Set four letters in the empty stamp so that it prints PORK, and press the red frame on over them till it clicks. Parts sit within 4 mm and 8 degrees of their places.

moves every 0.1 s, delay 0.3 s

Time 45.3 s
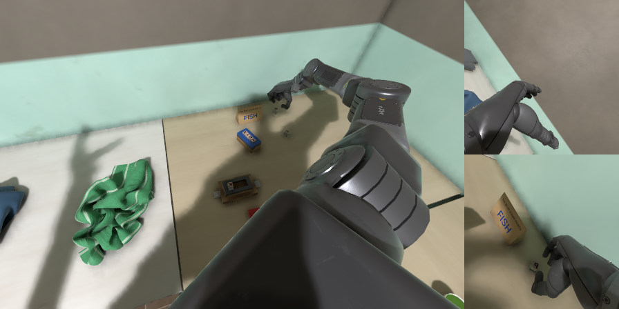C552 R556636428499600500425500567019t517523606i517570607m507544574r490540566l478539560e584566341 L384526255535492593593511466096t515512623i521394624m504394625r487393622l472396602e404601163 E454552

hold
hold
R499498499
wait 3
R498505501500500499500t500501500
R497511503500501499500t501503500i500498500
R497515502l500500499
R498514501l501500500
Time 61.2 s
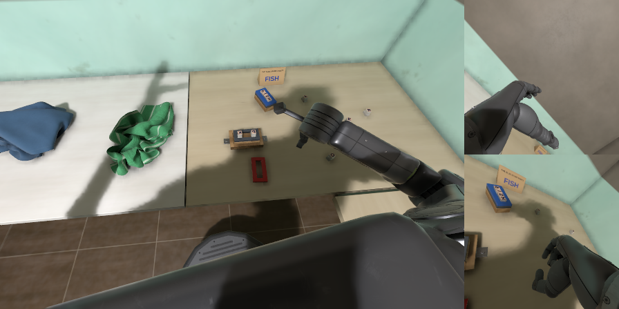C559 R565627344500600501561500579014t517526607i517568608m506543574r490541566l479539559e616593282 L412525315579492561561511422096t515512623i521394624m504394625r487393622l472396602e382600226 E486557

R536508489499519500500
R533512490499515499500
R524514493500509499500i500500499
R514513496500505500500
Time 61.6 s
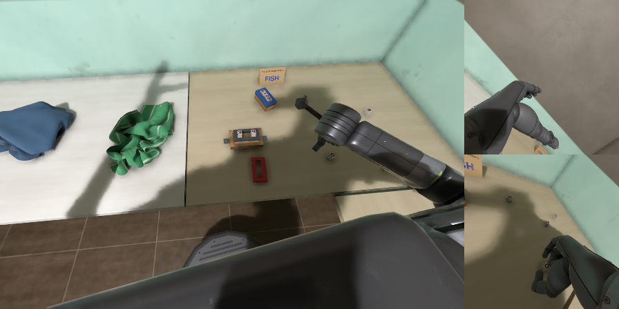C559 R579628339499600500580500560017t517524607i517570608m506543574r490541566l479539559e622588275 L412525315579492561561511422096t515512623i521394624m504394625r487393622l472396602e382599226 E486557

R507508498
R503504499
hold
hold
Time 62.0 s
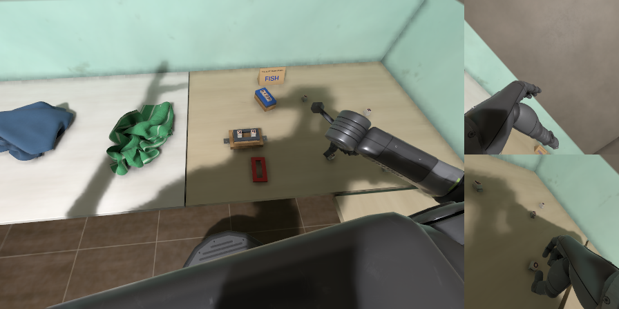C559 R588633337499600500587500549018t517524607i517570607m506543574r490541566l479539559e625585271 L412524315579492561561511422096t515512623i521394624m504394625r487393622l472396602e382599226 E486557

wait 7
R499500501
hold
hold
R500499501
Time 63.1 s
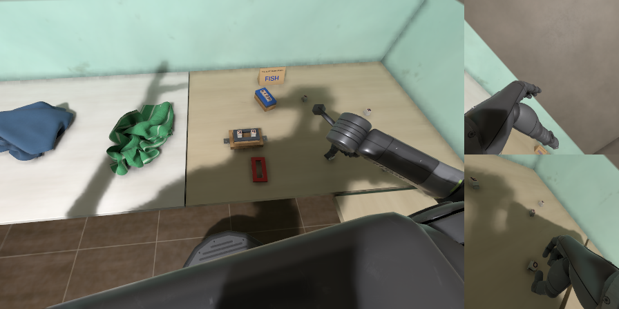C559 R588634336500600500587500549018t517524607i517570607m506543574r490541566l479539559e625585271 L412525315579492561561511422096t515512623i521394624m504394625r487393622l472396602e382599226 E486557

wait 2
R501506502499500499500
R503512502t500502500i500498500
R502515502t500503499m500500499
R501514501500499500500t500502500m499500500
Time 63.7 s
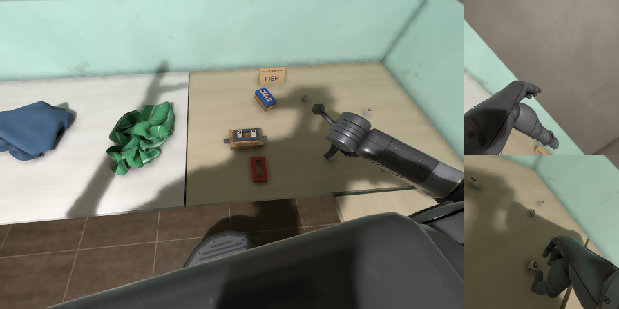C559 R588635337500600500587500549018t517524607i517570607m506543574r490541566l479539559e624586271 L412525315579492561561511422096t515512623i521394624m504394625r487393622l472396602e382599226 E486557

R500513501
R500511500t500502499i500497499m500500498r500500498l500500498
R499507500t500499500i500500501m501500500r500499500l500499500e499501500
Rt500501500i500498500l500500499e500499501
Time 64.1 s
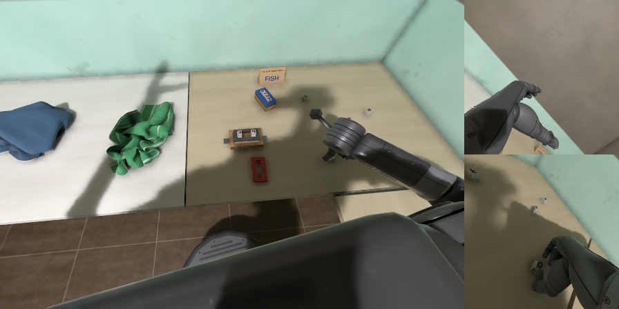C559 R589641337500600500587500550015t517526606i517568607m506543574r490541566l479539559e624588270 L412525315579492561561511422096t515512623i521394624m504394625r487393622l472396602e382599226 E486557

Ri500500501r500500501l500500501
Ri500498500
Rt500501500i500498500
Rt500504500i500495500
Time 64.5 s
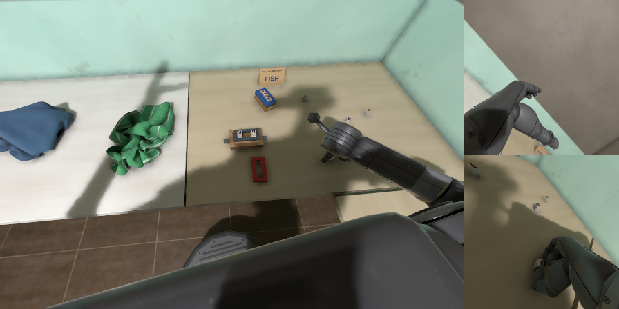C559 R589643337500600500587500550013t517527606i517567608m507543574r490540566l479539559e623588270 L412525315579492561561511422096t515512623i521394624m504394625r487393622l472396602e382599226 E486557

Ri500495500
Rt500504500i500495500
Ri501495500
Rt500499500i500499500
Rt500500499i500498498m499500499r500500499l500500499
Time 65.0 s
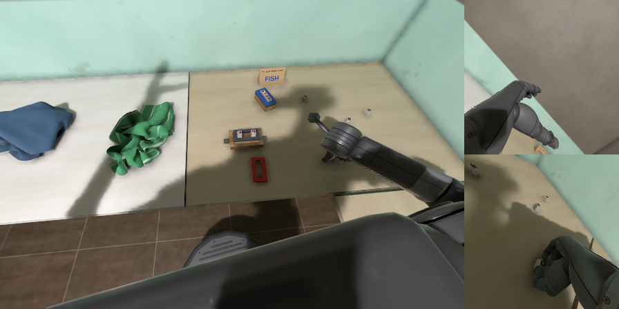C559 R589643337500600500587500550006t517531606i518561608m507543574r490540566l479539559e623588270 L412525315579492561561511422096t515512623i521394624m504394625r487393622l472396602e382599226 E486557

Rt501503498i501496497m500500497r500500497l501500497
hold
R500498500t501504499i501496499m500500497r500500497l501501497
R500491501t500503499i501495499m500500497r500500497l501500498
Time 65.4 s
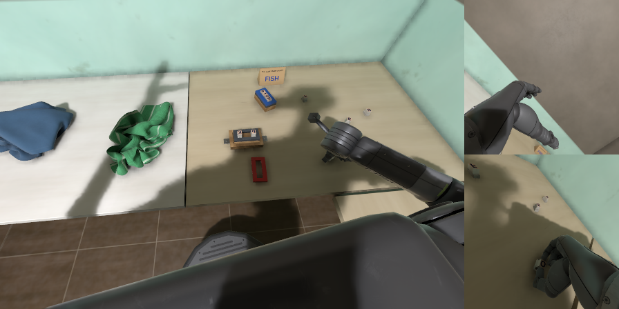C559 R589642337500600500587500550006t518531606i518560607m506543573r490540565l479539558e623588270 L412525315579492561561511422096t515512623i521394624m504394625r487393622l472396602e382599226 E486557

R500482501m500500497r500500497l500500498
R500478501m500500497r500500497l500500498
R500480500
R499488500i500495497m500500497r500501497l500501498
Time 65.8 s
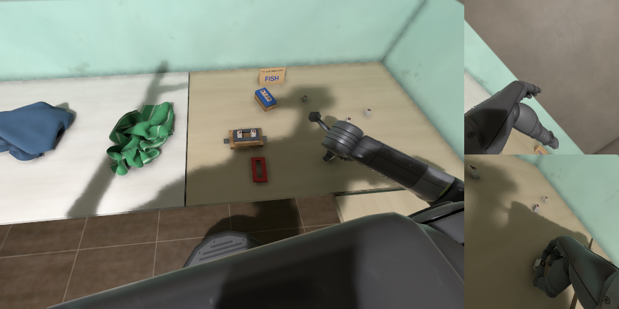C559 R589639337500600500587500550005t518532606i519560608m507543569r490540561l479540555e624587270 L412525315579492561561511422096t515512623i521394624m504394625r487393622l472396602e382599226 E486557

hold
R500499501
Rm500501498r499501499l500501499
hold
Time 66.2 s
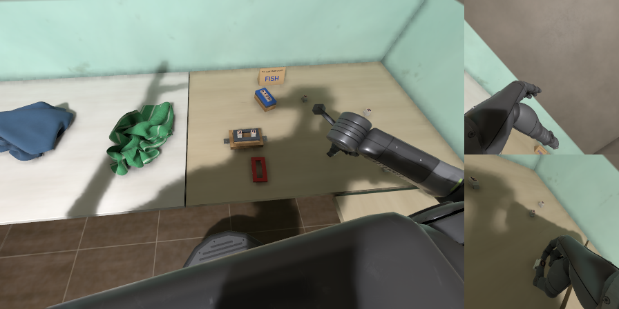C559 R589634337500600500587500550005t518532606i518560608m507543565r491541558l479540552e625585271 L412525315579492561561511422096t515512623i521394624m504394625r487393622l472396602e382599226 E486557

R495494502500499500500
R488483504500496500500m500501499r500501499l500501499
R477477507500492500500
R467478510500486500500
R461484512500483500500
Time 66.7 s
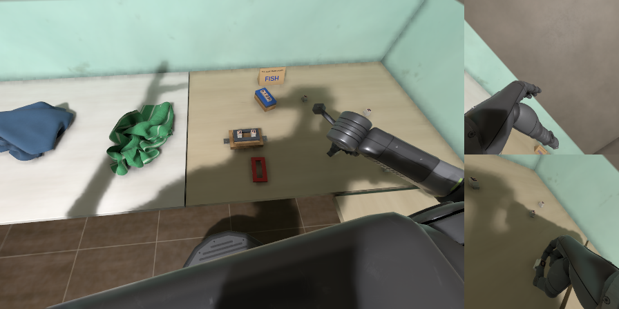C559 R588632338500600500586500551005t518532606i518560608m507544563r490542557l478542552e624585272 L412525315579492561561511422096t515512623i521394624m504394625r487393622l472396602e382599226 E486557

R460491512500481499500
R461497511500481500500
R461500511501481500500
R461500511501481500500
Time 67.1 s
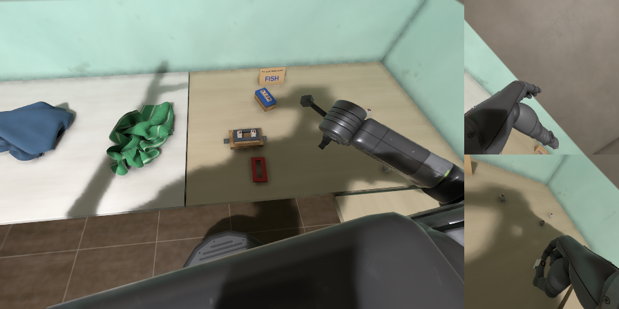C559 R575624341501600500575500567005t518532606i518560608m507545563r490542556l478542551e619590281 L412525315579492561561511422096t515512623i521394624m504394625r487393622l472396602e382599226 E486557

R462500511500481500500e484508517
R462499511500481501500e484506517
R463500511500482501500e484507516
R463500511501482501500
